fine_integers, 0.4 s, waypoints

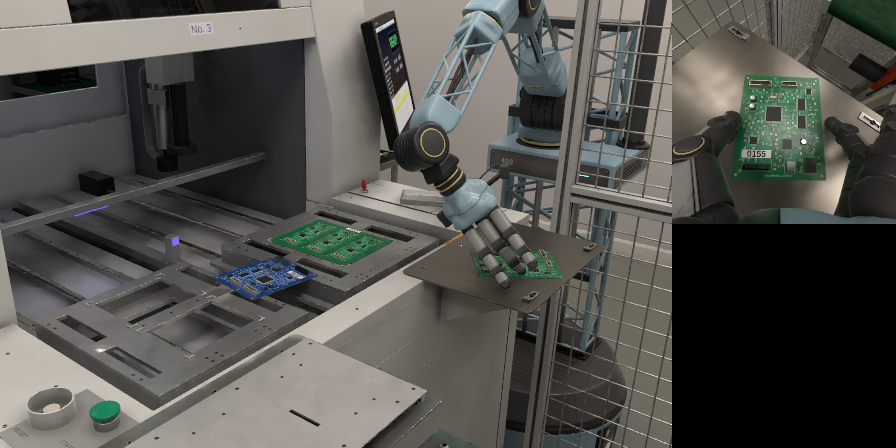R 715 216 934, -38 55 -74, 82 57 1, 115, tips 0 -71 176, 30 125 157, 0 68 178, -30 123 159. Camera 1904 736 1472, -72 -59 -36, -63 78 0
71474,21569,93446,-11285,-21820,-4482,11518,0,-7058,17621,3034,12470,15672,0,6790,17838,-3034,12299,15859

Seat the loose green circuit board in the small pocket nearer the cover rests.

71523,21553,92541,-11293,-21922,-4539,11585,0,-7115,17607,3034,12465,15678,0,6820,17835,-3034,12523,15671
